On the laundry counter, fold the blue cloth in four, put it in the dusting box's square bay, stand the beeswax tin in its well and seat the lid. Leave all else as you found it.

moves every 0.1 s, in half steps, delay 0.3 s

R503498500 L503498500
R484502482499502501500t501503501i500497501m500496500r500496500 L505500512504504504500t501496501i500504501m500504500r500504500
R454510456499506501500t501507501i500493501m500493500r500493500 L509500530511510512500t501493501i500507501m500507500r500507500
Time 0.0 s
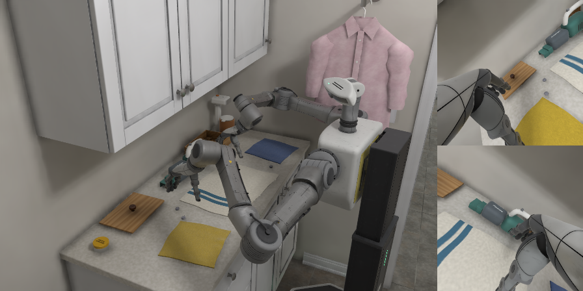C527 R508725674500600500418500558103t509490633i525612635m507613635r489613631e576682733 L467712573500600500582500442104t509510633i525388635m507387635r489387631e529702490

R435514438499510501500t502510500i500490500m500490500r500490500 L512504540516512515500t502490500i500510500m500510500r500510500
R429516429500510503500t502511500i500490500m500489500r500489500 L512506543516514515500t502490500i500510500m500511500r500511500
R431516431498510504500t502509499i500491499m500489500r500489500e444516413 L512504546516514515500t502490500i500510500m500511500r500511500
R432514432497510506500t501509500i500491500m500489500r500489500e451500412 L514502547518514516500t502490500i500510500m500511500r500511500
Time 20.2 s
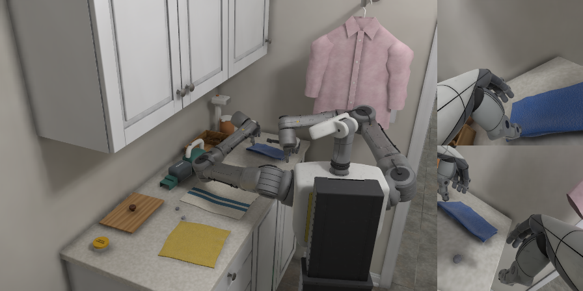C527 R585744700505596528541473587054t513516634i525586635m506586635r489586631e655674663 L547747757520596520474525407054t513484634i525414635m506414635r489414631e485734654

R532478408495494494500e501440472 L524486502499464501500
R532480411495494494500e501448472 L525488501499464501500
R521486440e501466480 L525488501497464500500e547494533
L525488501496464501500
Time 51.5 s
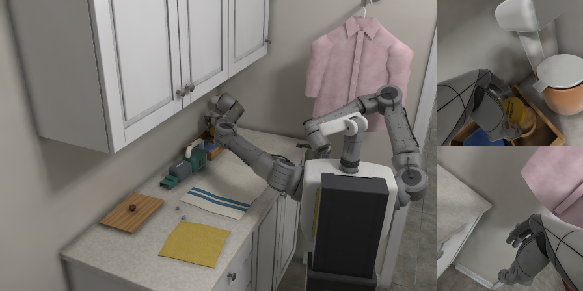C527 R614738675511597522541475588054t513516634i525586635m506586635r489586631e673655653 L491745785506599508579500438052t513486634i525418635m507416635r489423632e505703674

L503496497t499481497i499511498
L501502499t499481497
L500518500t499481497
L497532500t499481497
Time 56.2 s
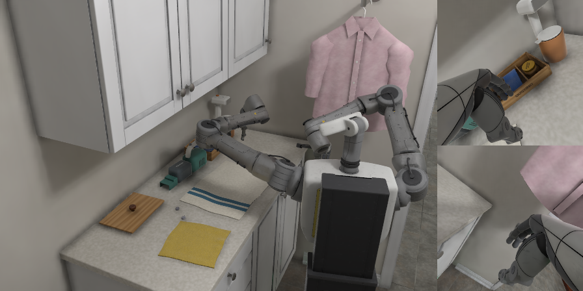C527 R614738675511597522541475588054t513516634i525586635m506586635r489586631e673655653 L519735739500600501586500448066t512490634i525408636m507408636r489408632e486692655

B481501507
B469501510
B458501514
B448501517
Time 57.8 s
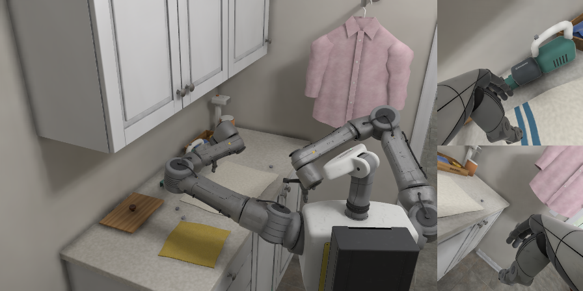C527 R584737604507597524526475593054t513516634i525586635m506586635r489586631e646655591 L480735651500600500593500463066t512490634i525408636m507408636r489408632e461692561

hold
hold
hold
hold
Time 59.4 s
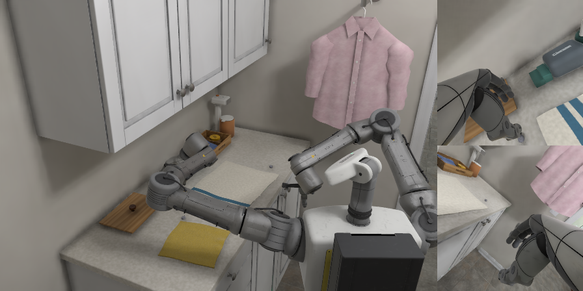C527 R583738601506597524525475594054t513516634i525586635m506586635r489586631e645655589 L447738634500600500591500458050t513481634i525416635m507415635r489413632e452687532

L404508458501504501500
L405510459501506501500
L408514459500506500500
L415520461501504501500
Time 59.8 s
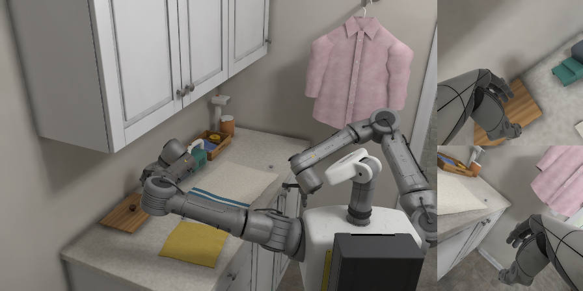C527 R583738600506597524525475594054t513516634i525586635m506586635r489586631e645655589 L423741624500600500589500455053t513484634i525414636m507414635r489413632e451683521

L444536475501502501500
L478550488
L499538496
hold
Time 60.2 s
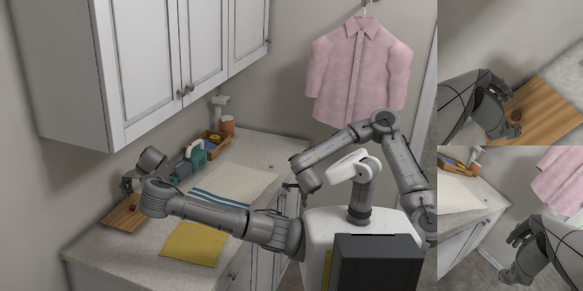C527 R583738600506597524525475594054t513516634i525586635m506586635r489586631e645655589 L407745617500600500588500452053t513484634i525414636m507414635r489413632e451682517

hold
hold
L501508499
L501518499
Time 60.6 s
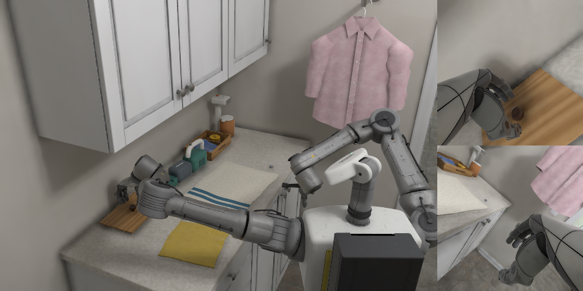C527 R583738601507597524525475594054t513516634i525586635m506586635r489586631e645655589 L406752616500600500588500452053t513484634i525414636m507414635r489413632e450683517

L501524499
L503522497
L503522497
L503520497
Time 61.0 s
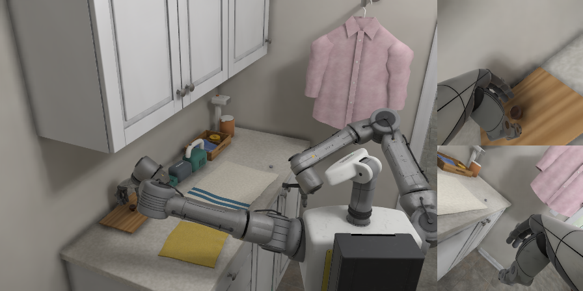C527 R583738601507597524525475594054t513516634i525586635m506586635r489586631e645655589 L406755616500600500588500452053t513484634i525414636m507414635r489413632e450684518

L503512497
hold
hold
hold
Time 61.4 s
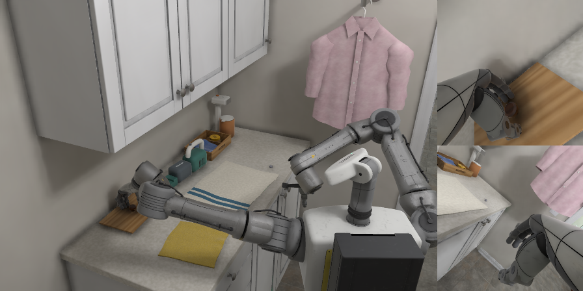C527 R583738600507597524525475594054t513516634i525586635m506586635r489586631e645655589 L406760616500600500588500452053t513484634i525414636m507414635r489413632e450685519

Lt501496500i500504500m500503500r500504500
Lt501495500i500505500m500505500r500505500
Li500505500r500505500
Lt501496500i500506500m500505500r500506500
Lt501497500i500506500m500505500r500506500
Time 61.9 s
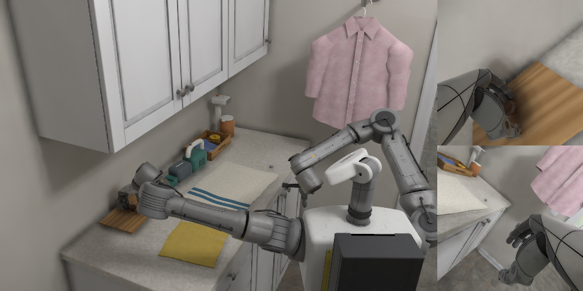C527 R583738600507597524525475594054t513516634i525586635m506586635r489586631e645655589 L406760616500600500588500452048t513481634i525417636m507417635r489416632e450685519

Lt500497500i500506500m500505500r500506500
Lt501497500i500506500m500505500r500506500
Lt501497500i500506500m500505500r500506500
Lt501496500i500506500m500505500r500506500
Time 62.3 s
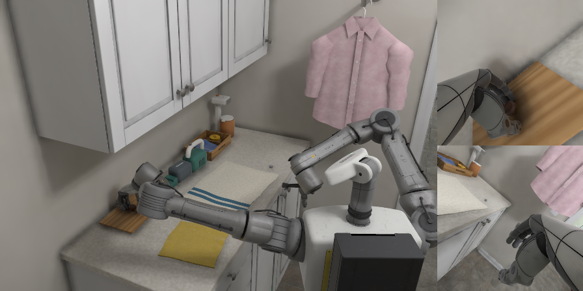C527 R583738600507597524525475594054t513516634i525586635m506586635r489586631e645655589 L406760616500600500588500452037t514477634i525424636m507423635r489423632e450685519

Li500506500m500505500r500506500
Lt501496500i500506500m500505500r500506500
Lt501496500i500502499m500505500r500506500
Lt501496500m500500499r500506500
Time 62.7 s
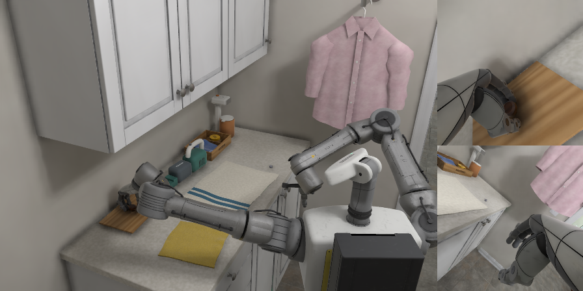C527 R583738600507597524525475594054t513516634i525586635m506586635r489586631e645655589 L406760616500600500588500452028t515474634i525430636m507428635r489430632e450685519

Lt500501500i499502499m500501499
Lt500495499i499507499m500502499
Lt501489497i499510498m500505499
Lt501483496i499512497m500506499
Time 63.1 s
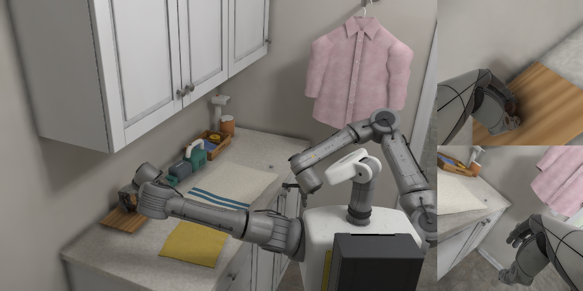C527 R583738600507597524525475594054t513516634i525586635m506586635r489586631e645655589 L406760616500600500588500452023t515470634i525432635m507431635r489438632e450685519

Lt501484496
Lt501483496r500502500
Lt501483495i498511496m499505498
Lt501483496
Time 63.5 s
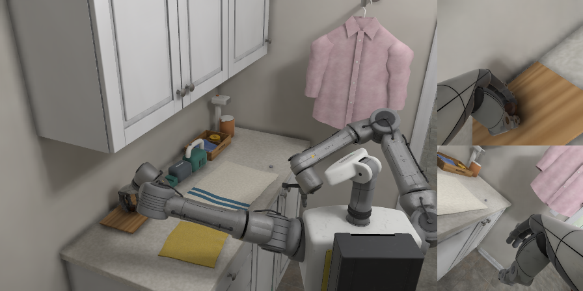C527 R583738600507597524525475594054t513516634i525586635m506586635r489586631e645655589 L406760616500600500588500452019t515469634i526435636m507433635r489439632e450685519

Lt501484496
Lt501484495i498511497m500505498
Lt501484495
Lt501484495
L500496497t501484495
Lt501483495
Lt501483495
Lt501483495
Lt501483495
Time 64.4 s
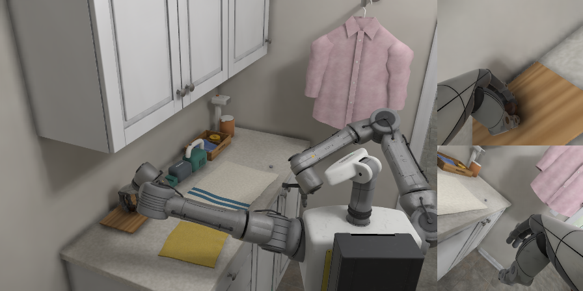C527 R583738600507597524525475594054t513516634i525586635m506586635r489586631e645655589 L406760616500600500588500452018t515469634i525436636m506434635r489440632e450685519

L503492497t501483495
L503470497t501483495
L504444499t501486496i498509497m500504498
L513430499t500488497i498509497
L528432498500498500500t500486496
L558450498500494500500t501484496i498511496
L585472498500490500500t501483495
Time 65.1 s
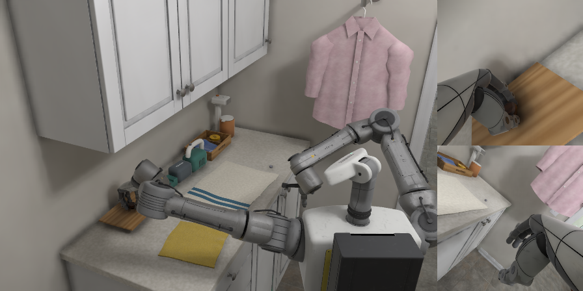C527 R583738601507597524525475594054t513516634i525586635m506586635r489586631e645655589 L406751616500600500588500452019t515469634i525435636m506434635r489440632e451683517

L599484499500488500500t501484495
L602488499500488500500t500484495
L603490500499490499500t500484495
L605492499499490499500t500484496m500505498
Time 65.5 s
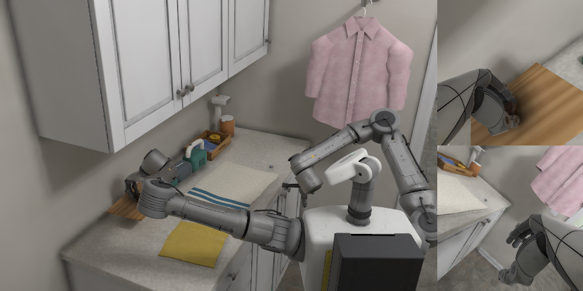C527 R583738600507597524525475594054t513516634i525586635m506586635r489586631e645655589 L419745616499600500590501457018t515469634i525435636m506434635r489441632e451680515

L603492497499488499500t500484496
L603492497499488499500t500484496
L603492497499490499500t500484495e502514547
L605492499499490499500t500484495
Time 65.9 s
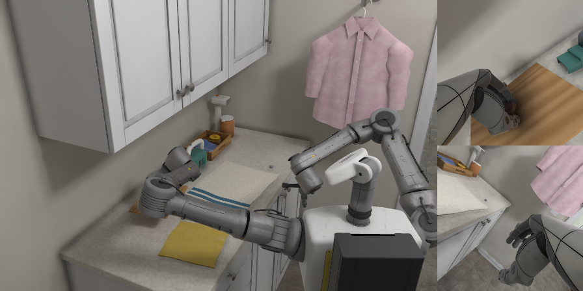C527 R583738601507597524525475594054t513516634i525586635m506586635r489586631e645655589 L443743616499600500594501465018t515469634i525435636m506434635r489441632e451682518

L606490500499490499500t500484495
L596492498499490499500t500484496
L561494498t500484496
L526496498t500484496
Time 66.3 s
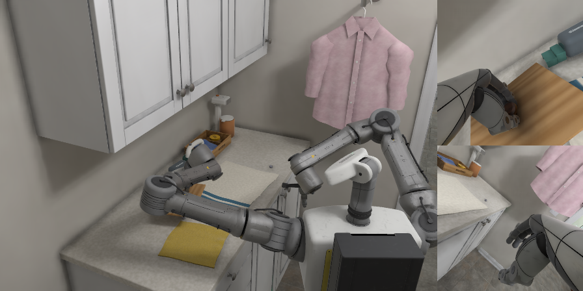C527 R583738600507597524525475594054t513516634i525586635m506586635r489586631e645655589 L462742616499600500596501472018t515469634i525435636m506434635r489441632e451685528

L506498497499498499500t500484495
Lt500484495
Lt499484495
R503498497 Lt499484495
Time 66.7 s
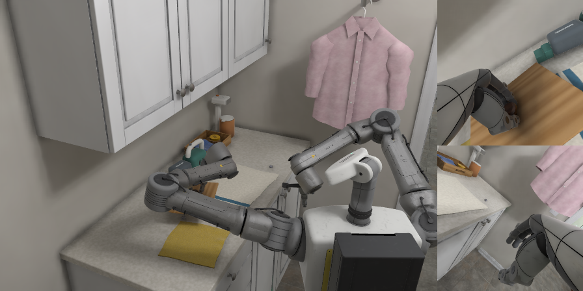C527 R583738601507597524525475594054t513516634i525586635m506586635r489586631e645655589 L472742616500600500597500475018t515469634i525435636m506434635r489441632e452686533

Lt499484496
Lt499484496
L503496497t499484496
Lt499484495
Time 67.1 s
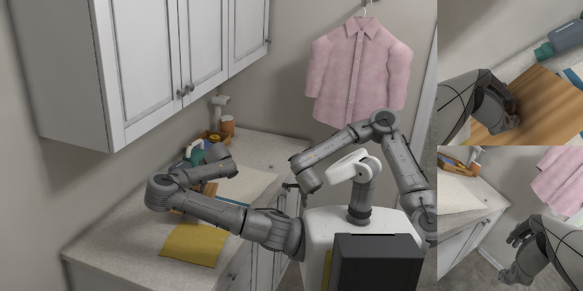C527 R583738600507597524525475594054t513516634i525586635m506586635r489586631e645655589 L472742616500600500597500476018t515469634i525435636m506434635r489441632e452686533

Lt499484495
Lt499484495
Lt499484495
Lt499484496 B502500499
Lt499484496 B508500495
Lt499484496 B517500490
Lt499484495 B527499484
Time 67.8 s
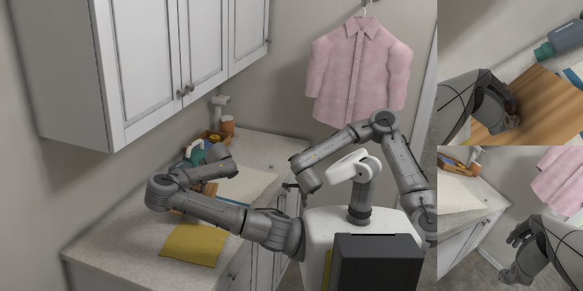C527 R583737601507597524526475593054t513516634i525586635m506586635r489586631e645655589 L473742617500600500597500476018t515469634i525435636m506434635r489441632e452686533

Lt498484495 B535499479
Lt498484495 B542498474
Lt498484496 B548498471
Lt498484496 B552498469
